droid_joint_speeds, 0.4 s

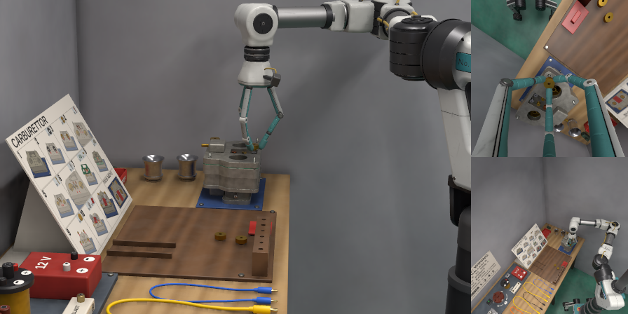R joints 86 127 -85 115 -87 89 -164, 176 -574 149, 0 0 -100, 88 -47 0, 19, tips 0 -15 199, 13 7 199, -15 8 199. Torso joints 392. Base. Camera 1109 966 644, -48 -83 -28, -87 49 2

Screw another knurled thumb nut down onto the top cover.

[0.02, -0.02, -0.12, -0.01, -0.03, -0.07, 0.01, 0.98, 0.000, 0.000, 0.000, 0.000, 0.000, 0.000, 0.000, 0.000, 0.000, -0.001, 0.000, 0.000, 0.000]
